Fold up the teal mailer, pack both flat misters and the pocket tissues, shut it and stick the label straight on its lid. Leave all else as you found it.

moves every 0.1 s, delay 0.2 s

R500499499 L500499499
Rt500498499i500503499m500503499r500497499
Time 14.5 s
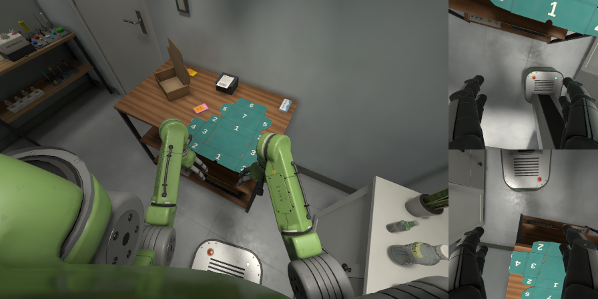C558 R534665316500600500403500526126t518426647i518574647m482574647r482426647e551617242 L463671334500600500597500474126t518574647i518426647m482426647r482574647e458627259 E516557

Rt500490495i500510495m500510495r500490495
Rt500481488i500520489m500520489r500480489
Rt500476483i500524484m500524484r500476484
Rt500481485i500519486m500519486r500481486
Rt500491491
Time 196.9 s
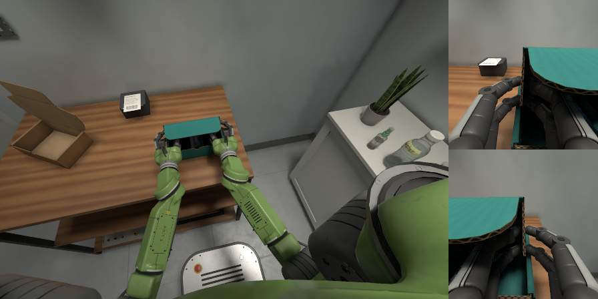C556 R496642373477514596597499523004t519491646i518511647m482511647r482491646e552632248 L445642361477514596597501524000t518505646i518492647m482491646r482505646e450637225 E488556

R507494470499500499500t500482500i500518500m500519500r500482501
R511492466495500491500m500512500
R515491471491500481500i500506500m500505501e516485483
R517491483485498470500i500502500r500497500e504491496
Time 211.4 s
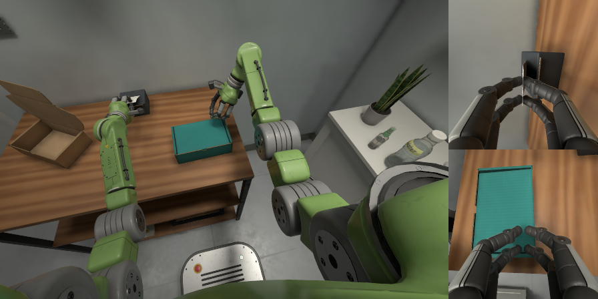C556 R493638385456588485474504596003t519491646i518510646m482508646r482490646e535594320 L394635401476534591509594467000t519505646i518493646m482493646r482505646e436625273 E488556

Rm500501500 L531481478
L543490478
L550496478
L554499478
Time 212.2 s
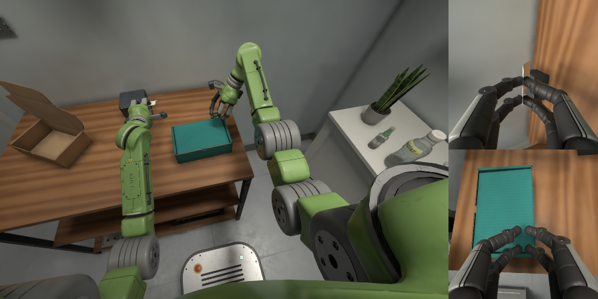C556 R493638386456588484474504596004t519490647i518510646m482510646r482490647e535594320 L425625384476535591509594467000t519505646i518493646m482493646r482505646e448629256 E488556

L554500478500500500500
L553500478
L553500478500500500500
L552503478
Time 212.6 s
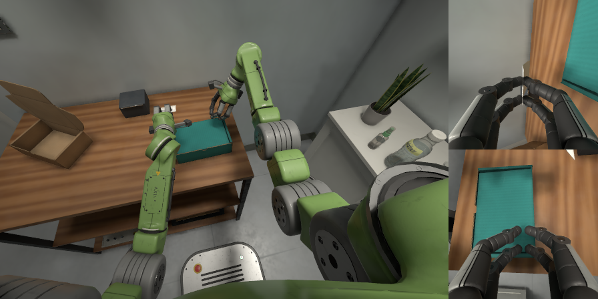C556 R493638386456588484474504596004t519490647i518510646m482510646r482490647e535594320 L447625375475534591509594467000t519505646i518493646m482493646r482505646e453631247 E488556

L551506477500500500500
L550511476
L546514477
L529510485500500500500
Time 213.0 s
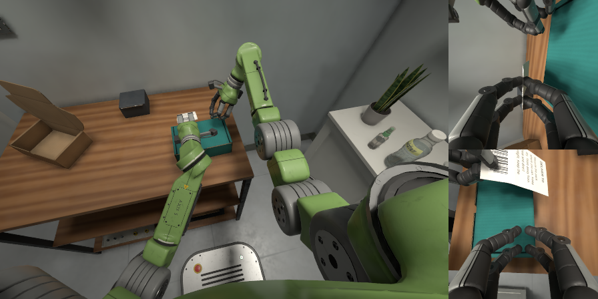C556 R493638386456588484474504596004t519490647i518510646m482510646r482490647e535594320 L468627366475534591509594467000t519505646i518493646m482493646r482505646e455632243 E488556

hold
hold
L499499499
L500500499
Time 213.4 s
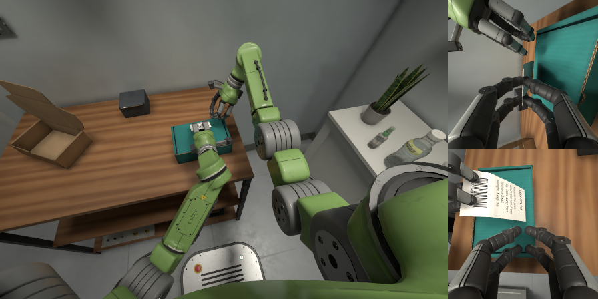C556 R493638386455588484474504596004t519490647i518510646m482510646r482490647e535594320 L478631361475534591509594467000t519505646i518493646m482493646r482505646e456633241 E488556

R500499499 L500505501498501499500
R497499498 L500511502496502499500
R479500493 L500512500493501498500
R458500487 L501512497490500497500
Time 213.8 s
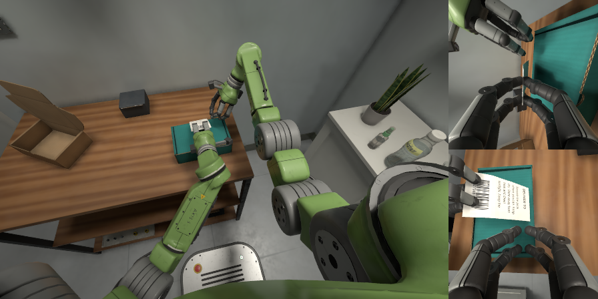C556 R493638386455588484474504596004t519490647i518510646m482510646r482490647e535594320 L479632362476536590509593465000t519505646i518493646m482493646r482505646e456633241 E488556

R446500484 L501509495488500497500
R448501484 L500506495489500497500
R467506488 L500503497493500498500
R489510492
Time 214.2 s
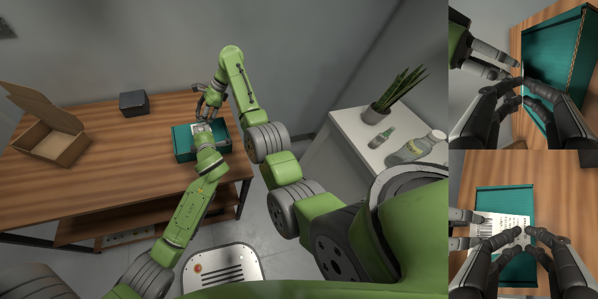C556 R476638381456588484474504596004t519490647i518510646m482510646r482490647e528595318 L479637360478549584512587453000t519505646i518493646m482493646r482505646e457632243 E488556

R501513495
R502512497 L501499499
R501510499
R501510499
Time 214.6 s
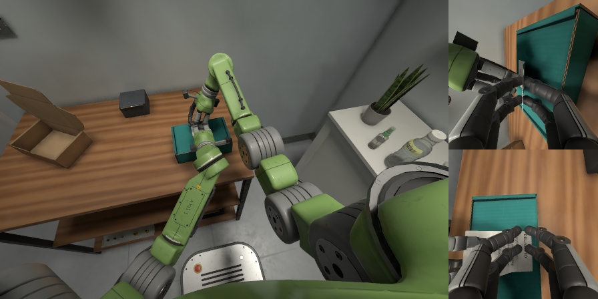C556 R470643378456588484474504596004t519490647i518510646m482510646r482490647e525598316 L479638360478553582514585449000t519505646i518493646m482493646r482505646e458631245 E488556

R501510498
R501510498m500502502
Rm500503502
hold
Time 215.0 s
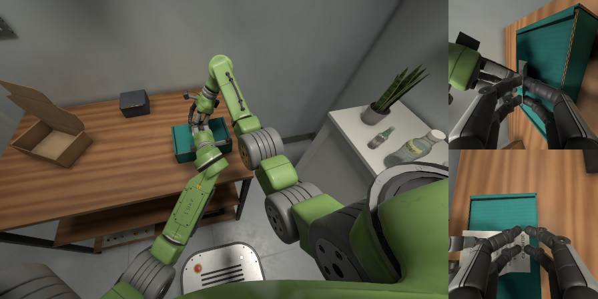C556 R470643379455588485474503596004t519490647i518510646m482508645r482489646e525598317 L479639361479553582514585449000t519505646i518493646m482493646r482505646e458631246 E488556

Lt500495498i500509496m500509496r500493497
Rm500504503r500502501 Lt500498499i500503499m500503499r500497499
Rm500505503 Lt500501500i500499500m500499500r500501500
Rr500503500 Lt500501500i500499500m500499500
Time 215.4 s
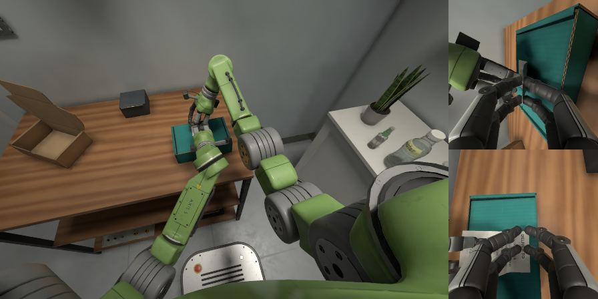C556 R470643379455588485474503596004t519490647i518510646m482508645r482489646e524598317 L479638361479553582514585449000t519505646i518493646m482493646r482505646e458631246 E488556

Rr500503500 Lt500502500i500498500m500498500r500502500
Rm500506503 Lt500502500i500497500m500497500r500502500
Lt500506500i500494500m500494500r500506500
Rm500507503 Lt500513500i500489500m500489500r500513500
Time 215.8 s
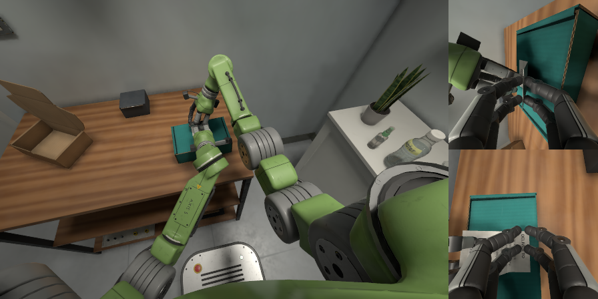C556 R470643379456588485474503596004t519490647i518510646m482508646r482489647e524598317 L479638361478553582514585449000t519508646i518492646m482492646r482508646e458631246 E488556

Rm500507504r500503500 Lt500517499i500488500m500488500r500518499
Lt500515499r500516499
Rm500508504r500503500 Lt500510499m500495500r500512499
Lt500504500i500501500m500501500r500504500
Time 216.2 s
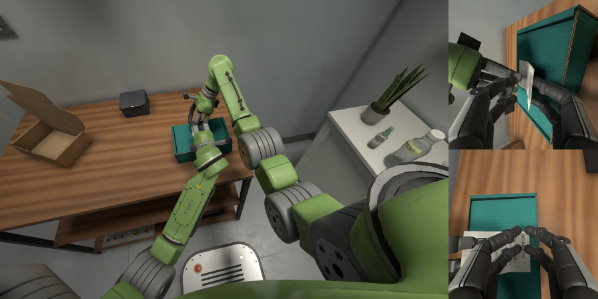C556 R470643379456588486474503596004t519490647i518510646m482508646r482489647e524598317 L479638361478553582514585449027t519523646i518481646m482481646r482522646e458631246 E488556

Rm500509504r500504500 Lt500496501i500506499m500506499r500493500
Lt500494501r500490500
Rm500509504 Lt500495500
Rm500510504 Lt500497499m500503499
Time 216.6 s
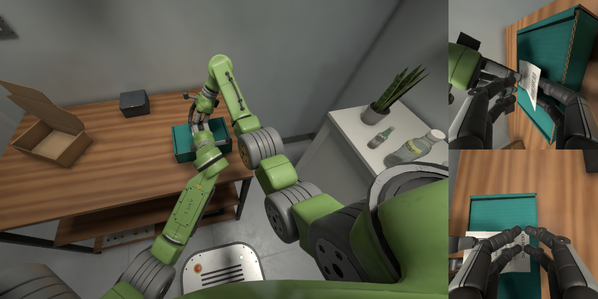C556 R470643379456588486474503596004t519490647i518510646m482508646r482490647e524598317 L479638361478553582513585449029t519527646i518482646m482481646r482526646e458631246 E488556

Rr500504499 Lt500497500i500502500
Lt500499500i500501500m500501500
Lr500501500
Rm500511504r500503499 Li500499501r500500501
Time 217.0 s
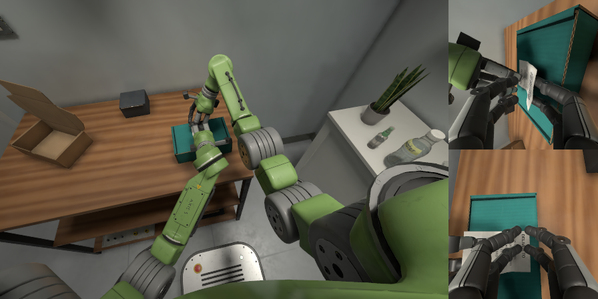C556 R470643379456588486474503596004t519490647i518510646m482509646r482490647e524598317 L479638361478553582513585449022t519522646i518485645m482485645r482520646e457631246 E488556

Lm500499501
Rm500512504r500502499 L499501501r500501501
L499502501i500499500r500501500
Rm500513505r500501500 L499501501
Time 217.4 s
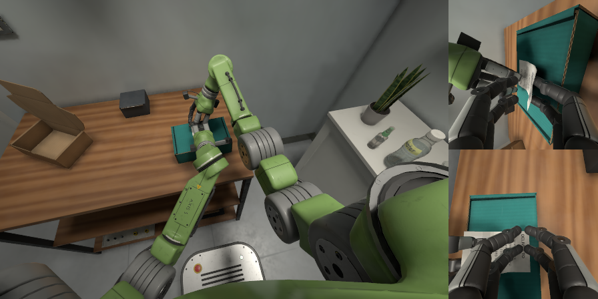C556 R470643379455588486474502596004t519490647i518510646m482508646r482492646e524598317 L479638361478553582514585449023t519523646i518484646m482484646r482520646e458631246 E488556

Rr500500501
Rr500499500 Lm500499500
Rm500514506
hold
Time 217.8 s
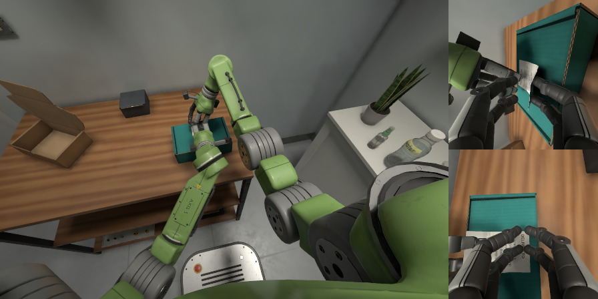C556 R470643379455588486474502596004t519490647i518510646m482508645r482492646e524598317 L479638361478553582514585449023t519522646i518483646m482484646r482521646e458631246 E488556

R501511498m500515506r500498501 L500500499
Rm500516506 L500501497t500501501
Rr500498501 L501501496
Rm500517506 L501501495
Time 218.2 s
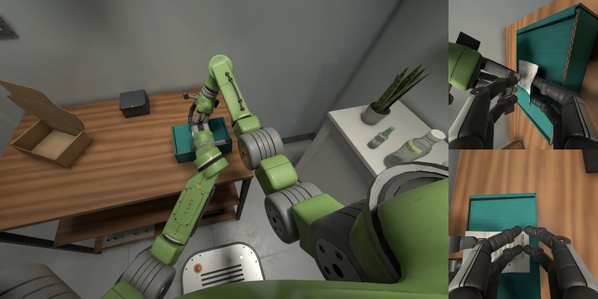C556 R470643380455588486474502596004t519490647i518510646m482508645r482491646e524599317 L479638361478553582514585449023t519522646i518483646m482483646r482521646e457631246 E488556

Rm500518507 L501501493
Rr500497502 L502500490
Rm500519507 L504499487
Rm500521507 L505497486
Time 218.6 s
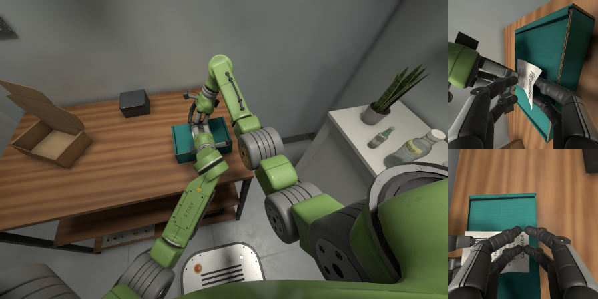C556 R470643379455588486474503596004t519490647i518510646m482507645r482491646e525598317 L479639359478552582513585449025t518524647i518483646m482483646r482523648e457631244 E488556

Rm500520506 Lt500499499
R501512498m500520506
Rr500502500 Lt500498499i500495500m500495500r500501500
Lt500499499i500494500m500494500
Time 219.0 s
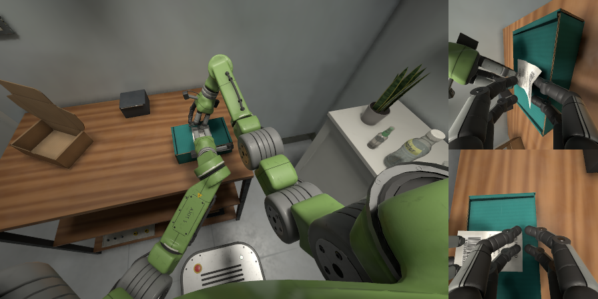C556 R470643379456588486474503597004t519490647i518510646m482509647r482487647e524598317 L480639356478552582513585450025t518524647i518483646m482483646r482521647e456632242 E488556

Rt500501500m500513505r500503500
Rt500505500i500496500m500499502r500507499 L500500501r500501500
R500512500m500496500 L500500502t500499500
R500512501t500504500i500495500m500495500 L500500503
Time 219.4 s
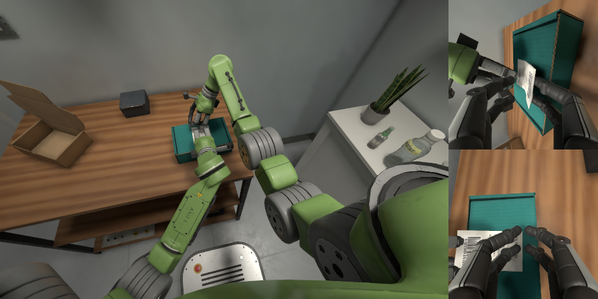C556 R470643380456588486474503597003t519491647i518510646m482509647r482487647e524598317 L480639356478552582513585449030t518523647i518478646m482478646r482522647e456631242 E488556

R500512500t500501499i500498499m500498499r500503499 L499501504
Rt500505498i500493497m500493497r500509497 L499501504
Ri500494497m500495498r500509497
Ri500495498
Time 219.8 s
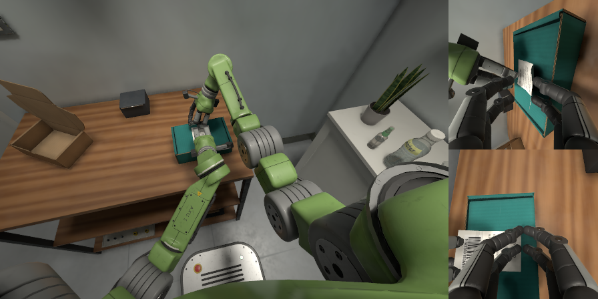C556 R470643380456588485474503596000t519494647i518507647m482505646r482489647e524598318 L480639357478553582514585449029t518523647i518477646m482477646r482523647e456631243 E488556

hold
Rr500507499
Lt501500500
Rt500503498
R501506500
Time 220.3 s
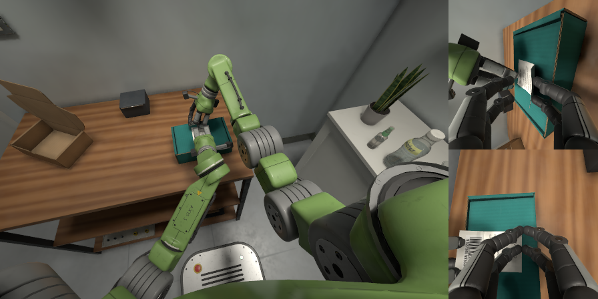C556 R470643380456588485474503596000t519495647i518507646m482503645r482490646e524598318 L480639357478553582513585449029t518523647i518477646m482477646r482523647e456631243 E488556

R501500500i500496498
R505494499 L500500501t500501500
R511488497
R525486500t500503499
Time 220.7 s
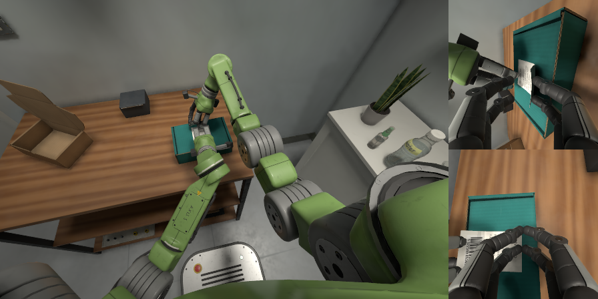C556 R470643380456588485474504596000t519495646i518507646m482504646r482491646e524597318 L480639357478553582514585449029t519522646i518477646m482477646r482523647e457631243 E488556

R539491505
R542499509 Lt499500500
R536506509
R522509505 L499501501497500499500
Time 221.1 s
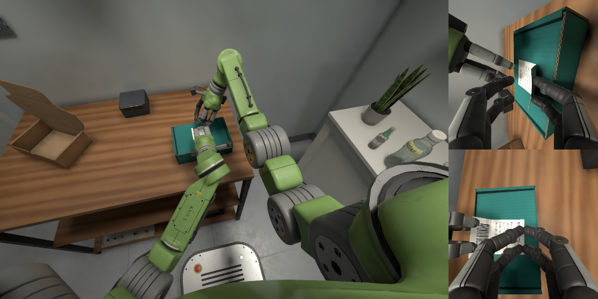C556 R480639380455588485474503596000t519495646i518507646m482505646r482492647e529596316 L480638356479553582514585449030t519523647i518477646m482477646r482523647e457631242 E488556

R509510501t500502498 L498501502493500498500
R501508499 L498500502491500498500
R500506499 L499500502489500497500
R500504499t500503499 L499502502489500497500
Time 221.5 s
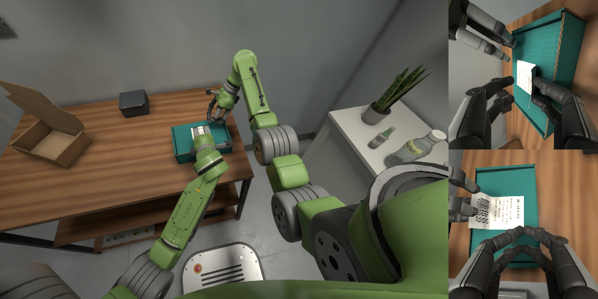C556 R490642383455588484474504596000t519495646i518507646m482505646r482492647e534597317 L480639357479557580515582445030t518523647i518477646m482477646r482523647e457630243 E488556

Rm500497499 L499503503490500498500
Rr500504498 L499503503493500499500
L499502502t501502501
hold
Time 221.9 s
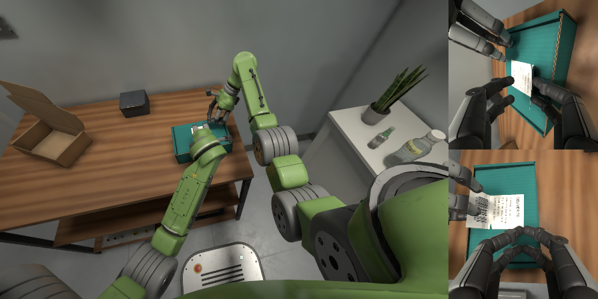C556 R490643384455588485474503596000t519494646i518507646m482505646r482492646e534598318 L480640358482568571517573434028t518522646i518477646m482477646r482523647e459627250 E488556

Rm500498499
Lt500500501r500499500
Ri500497499 L500499499t500495500i500504500m500504500r500495500
Rt500502499 Lt500494500
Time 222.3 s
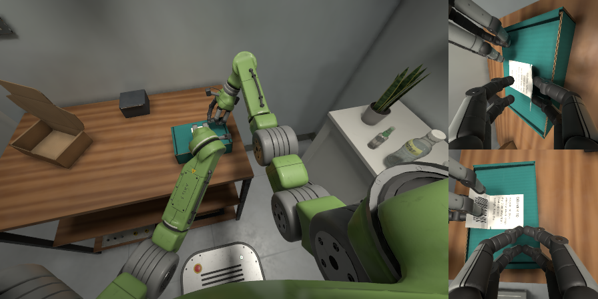C556 R490643384455588485474503596000t519494646i518507646m482504645r482491646e534597318 L479641358482571568518571432030t519523647i518477646m482477646r482523647e460626251 E488556

Lt500494499i500504500m500504500r500495500
L500500499t500494500i500504500m500504500r500495500
Lt500495500i500504500m500504500r500495500
Lt500495500i500504500m500504500r500495500
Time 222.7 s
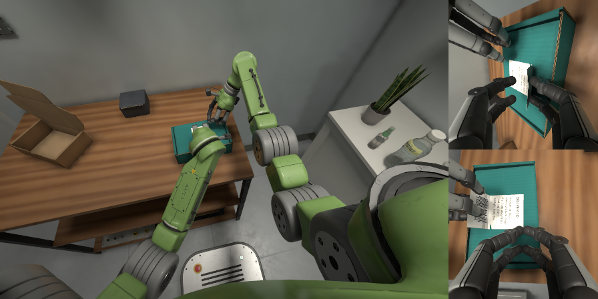C556 R490643383455588485474503596000t519494646i518507646m482504645r482492646e534597318 L479640358482570569518571432021t519517647i518481646m482481646r482518647e460626251 E488556

Lt500495500i500504500m500504500r500495500
Lt500495500i500504500m500504500r500495500
Lt500495500i500504500m500504500r500495500
Lt500495500i500504500m500504500r500495500
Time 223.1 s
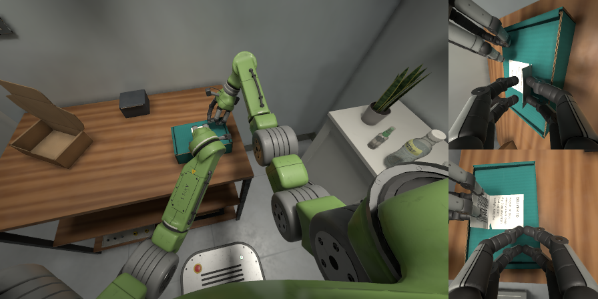C556 R490643383455588485474503596000t519494646i518507646m482504645r482492646e534597318 L479641358482570569518571432010t519511647i518485646m482485646r482513647e460627251 E488556

Rm500499499r500504499 Li500504500m500504500r500495500
Rt500503499 Li500499500m500505500r500496500
Lt500497498i500503498m500503498r500496498
Lt499493496i500509496m500508496r500492495
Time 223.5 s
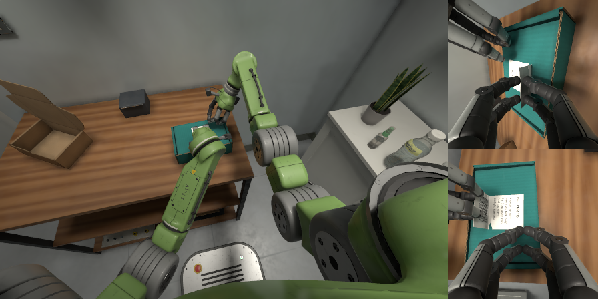C556 R490643383455588485474503596000t519494646i518507646m482504645r482492646e534597318 L479641358482570569518571432002t519506647i518488647m482489647r482508647e460627251 E488556

Lt499490495i500514494m500512494r500487493
Lm500513495
Rr500503499 L500500499t500491496m500512495
L500501499
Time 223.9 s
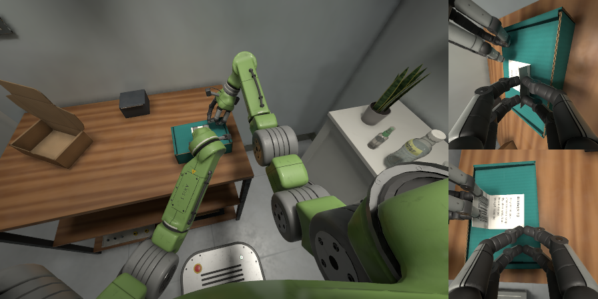C556 R490643383455588485474503596000t519494646i518507646m482505645r482492646e534597318 L479641358482571569518571432000t519505646i518489646m482490646r482506646e460627251 E488556

L501502498i500511496
L501503498i500510496
R500503498 L501502497
L501502497
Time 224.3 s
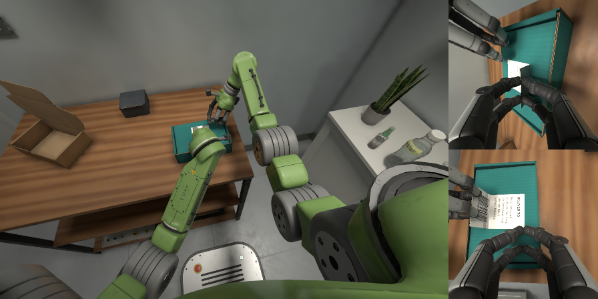C556 R490643383455588485474503596000t519494646i518507646m482505645r482492646e534597318 L479641357482571568518571432000t518504646i518491645m482491646r482505646e460627251 E488556

L501502498
Rt500502499 L501502498
L501503497
L501503497
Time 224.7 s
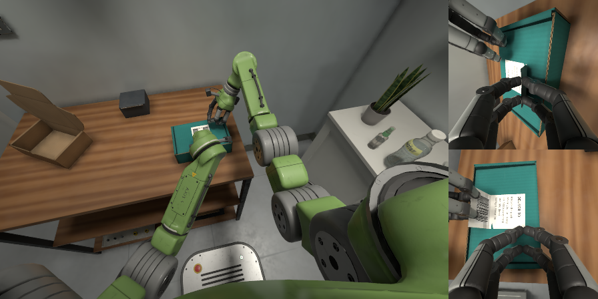C556 R490643383455588485474503596000t519494646i518507646m482505645r482493646e534598318 L480642356482570569518571432000t519504646i518491645m482492645r482505646e459627250 E488556

L501503498
L500503498
hold
hold
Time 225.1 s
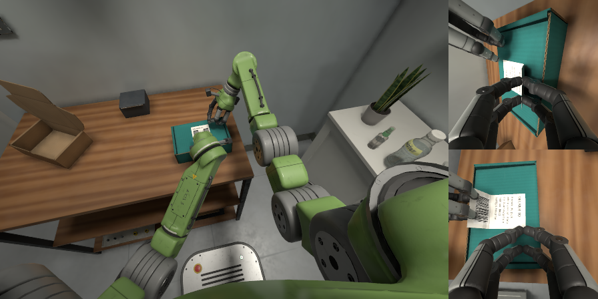C556 R490643383456588485474503596000t519494646i518507646m482505645r482493646e534598318 L480643356482570569518571432000t519504646i518492645m482492645r482504646e459627249 E488556

L500500500
Rr500502499
hold
R500504498 L500499500
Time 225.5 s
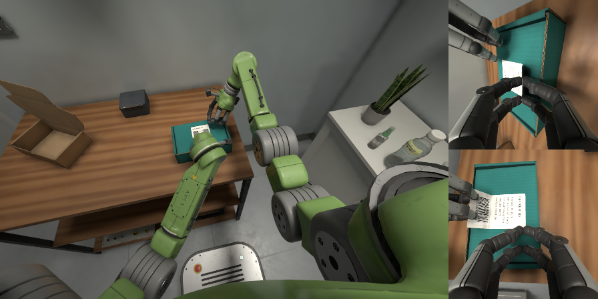C556 R490643383455588485474503596000t519494646i518507646m482505645r482493646e534598318 L480643355482570569518571432000t519504646i518492645m482492645r482504646e459628248 E488556

R500505498 L500497500
L499496502
L499496503
L499498504
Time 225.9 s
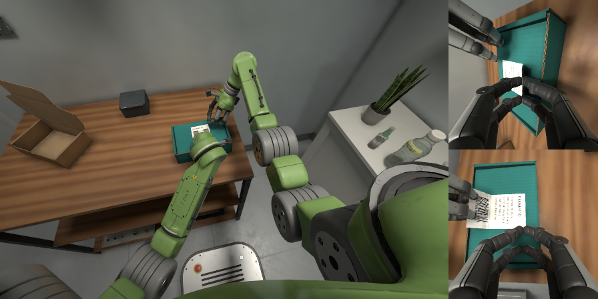C556 R490644383455588485474503596000t519494646i518507646m482505645r482492645e534598318 L480643355482570569518571432000t519504646i518492645m482492645r482504646e459628249 E488556

L499500504
L499501504
L499502504
L499503503
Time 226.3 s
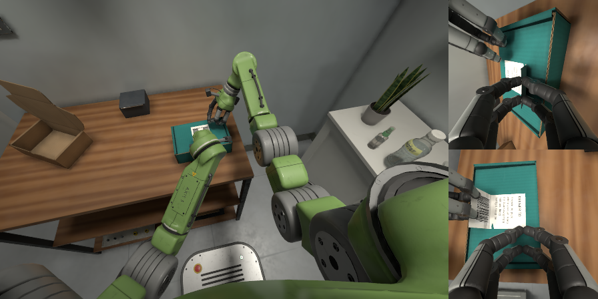C556 R490644384455588485474503596000t519494646i518507646m482505645r482492645e534598318 L480642357482571569518571432000t519504646i518492645m482492645r482504645e459627250 E488556

L499505502
Rt500503499
hold
hold
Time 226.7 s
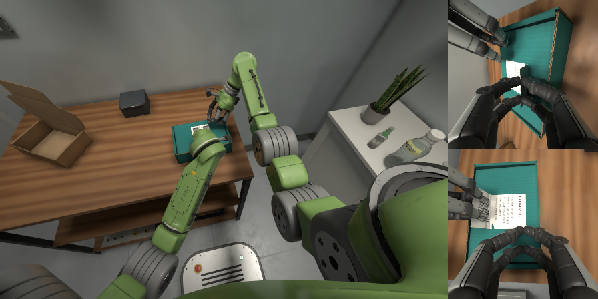C556 R490644384455588485474503596000t519494646i518507646m482506645r482492645e534598319 L479642358482570569518571432000t519503645i518491645m482491645r482504645e459627251 E488556

R500502499 L499503500500500500500t500495498i500507498m500507497r500494498
R499499498 L500502499501500500500t500499500i500502500m500502500r500499500
R496494497500500500500 L500500499503500501500t500501500i500499500m500499500r500501500
R491490495502500501500 L500499498504500501500t500502500m500499500r500502500
R480489491503500501500r500503499 L500498497503500501500t500503500i500498500m500498500r500502500
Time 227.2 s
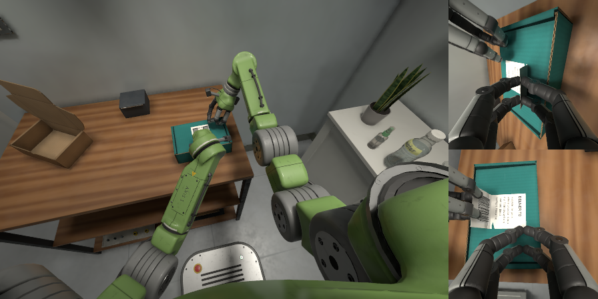C556 R490643383456588485474503596000t519494646i518507646m482506645r482492645e534597318 L479642358482570569518572432000t519503646i518490646m482491646r482504645e459627250 E488556

R470491487 Lt500503500i500497500m500497500r500503500
R464496486502500500500 Lt500508500i500494500m500495500r500507500
R465501487503500501500 Lt500510500i500496500r500509500
R474506490 Lt500510501i500498501m500498501r500509501
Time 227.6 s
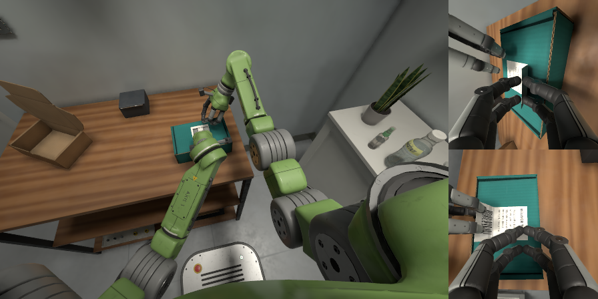C556 R482640380455588487474501596000t519494646i518507646m482506645r482492645e531598314 L480642357481567572517574435002t519506646i518488646m482489646r482507645e459628248 E488556

R485507494m500497499 Lt500508501i500500501r500508502
R494509497 Lt500503501r500504501
R499509499 Lt500495499i500505498m500505498r500495499
R500508500 Lt500490497i500510496m500510496r500488496
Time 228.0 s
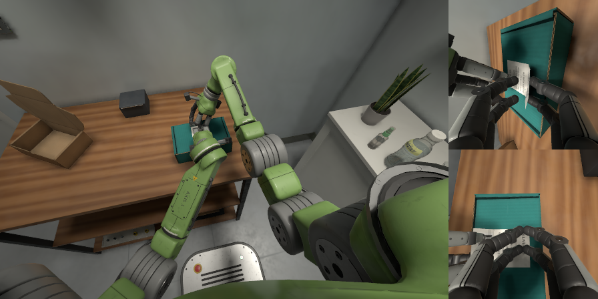C556 R471642376454588489473498596000t519494646i518507646m482506645r482492645e526600312 L480642357481567572517574435017t519517646i518484647m482485647r482516646e459628248 E488556

R501509499r500504499 Lt500490497i500511495m500511495r500486495
hold
Rt500502499 Lt500496499i500502500m500502500r500494498
Lt500499500i500498501m500499501r500497499
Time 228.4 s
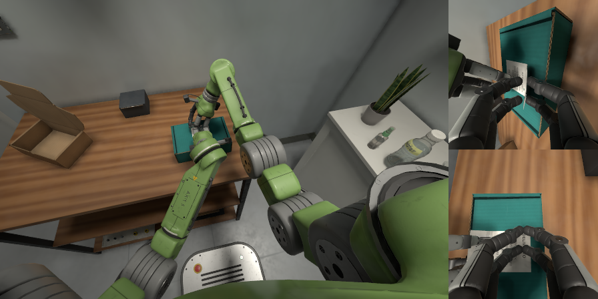C556 R470644377454588490474497596000t519494646i518507646m482505645r482491645e526601312 L479642357481567572517574435002t519511645i518493643m482493643r482510645e459628248 E488556

Lt500501501i500497502m500498502r500499500
Li500498501m500499501
Lt500499500i500501500m500500499r500499500
Rm500497500 Lt500499499i500501499m500501499r500500499
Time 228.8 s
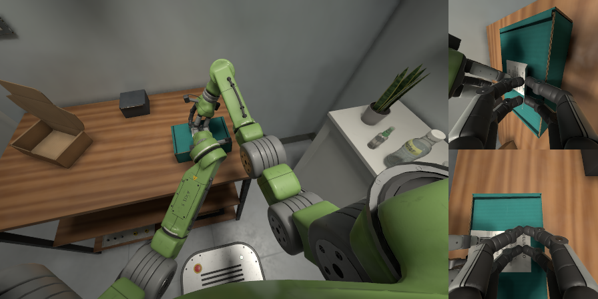C556 R470644377454588490474497596000t519494646i518507646m482505645r482491645e526601312 L479642357481567572517574435001t519510645i518493643m482493644r482509645e459628249 E488556

Lt500500499i500500499m500499499r500501499
Lt500502499i500498499m500498500r500502499
Li500497500m500497500r500502500
Lt500501500
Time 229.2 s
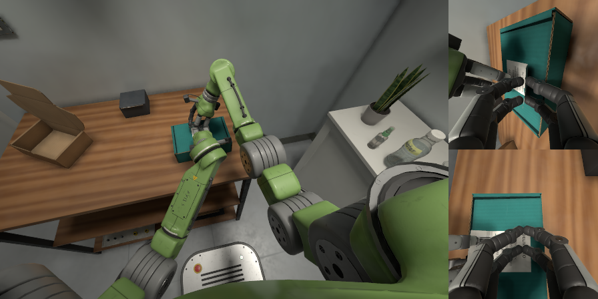C556 R470643377454588490474497596000t519494646i518507646m482504645r482491645e526601312 L479642357481567572517574435002t519511645i518493643m482493643r482510645e459628249 E488556

Lr500501500
Rr500505499
L501500499t500500499
L501500498
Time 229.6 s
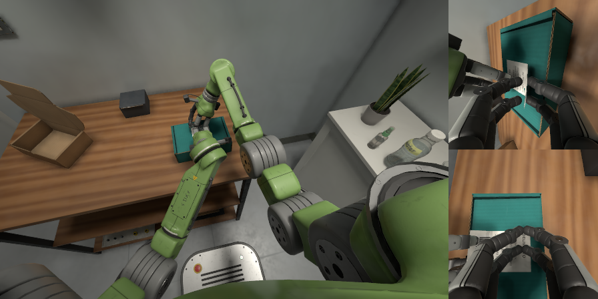C556 R470643377454588490474497596000t519494646i518507646m482504645r482491645e526601312 L479642357481567572517574435007t519513645i518491643m482490643r482512645e459628249 E488556

L501500496r500499499
L502499494
L502498492t500498499
R501509498 L502497492t500497499
